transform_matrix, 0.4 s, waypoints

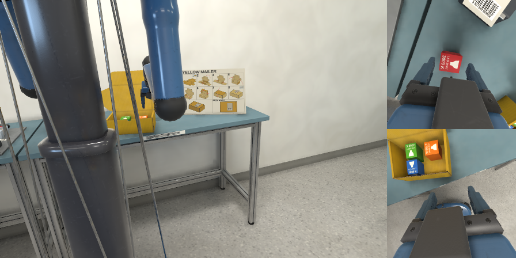R 417 -140 1022, 49 10 -87, 9 -99 -6, 78. L 605 416 939, 22 14 -97, 54 -84 0, 78. Base. Camera -713 -252 1302, 94 -6 -34, -8 -100 -4
right matrix: 0.866 0.093 0.491 0.417 0.049 -0.994 0.100 -0.140 0.498 -0.062 -0.865 1.022; gripper: 0.078
left matrix: 0.816 0.536 0.218 0.605 0.517 -0.844 0.141 0.416 0.260 -0.002 -0.966 0.939; gripper: 0.078
base: 0.000 0.000 0.000

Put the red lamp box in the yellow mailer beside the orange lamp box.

right matrix: 0.866 0.092 0.491 0.417 0.049 -0.994 0.100 -0.140 0.497 -0.062 -0.865 1.022
left matrix: 0.816 0.536 0.218 0.605 0.517 -0.845 0.141 0.416 0.260 -0.002 -0.966 0.881
